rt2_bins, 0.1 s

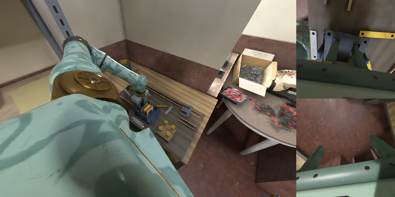R 370 -187 976, 0 -1 -100, 0 100 -1, 110. L 265 470 879, 0 1 -100, 94 35 1, 31. Base. Head 60 48. Camera 85 68 1437, 34 58 -74, 86 -51 0

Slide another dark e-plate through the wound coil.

0 128 128 128 128 128 128 0 129 127 128 128 128 128 255 128 128 128 128 128
